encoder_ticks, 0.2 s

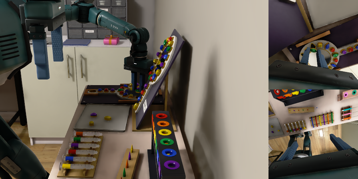R joints 136 71 -99 123 -58 110 -123, 301 -294 1121, 0 0 -100, 0 -100 0, 110. L joints 91 52 -104 94 -89 77 -85, 485 281 856, -1 -1 -100, -81 59 0, 24. Torso joints 359. Base. Camera 458 -885 1290, 1 94 -35, 100 -1 1
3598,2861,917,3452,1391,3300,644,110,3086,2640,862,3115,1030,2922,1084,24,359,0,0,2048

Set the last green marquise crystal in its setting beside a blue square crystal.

3598,2861,917,3452,1392,3301,644,110,3071,2599,873,2998,1044,2920,940,0,359,0,0,2048
